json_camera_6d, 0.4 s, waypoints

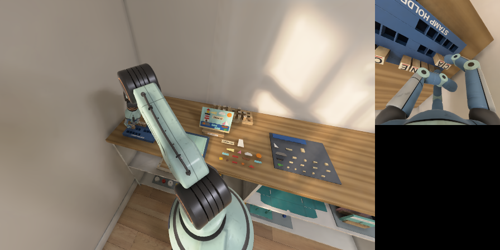R -362 -4 927, -24 64 73, -95 -31 -4, 35, tips 0 28 102, 21 12 147, -21 12 147. Base. Head -73 46. Camera 728, 0 -70 -72
{"arm": {"position": [-0.362, -0.004, 0.927], "rotation": [-0.202, 0.703, -0.682, -0.949, -0.312, -0.041], "gripper": 0.035, "thumb": [0.000, 0.028, 0.102], "index": [0.021, 0.012, 0.147], "middle": [-0.021, 0.012, 0.147]}, "base": [0.000, 0.000, 0.000], "head": [-1.283, 0.801]}

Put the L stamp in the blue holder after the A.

{"arm": {"position": [-0.314, -0.052, 0.909], "rotation": [-0.402, 0.656, -0.639, -0.891, -0.440, 0.108], "gripper": 0.035, "thumb": [0.000, 0.028, 0.102], "index": [0.020, 0.011, 0.147], "middle": [-0.021, 0.012, 0.147]}, "base": [0.000, 0.000, 0.000], "head": [-1.281, 0.800]}
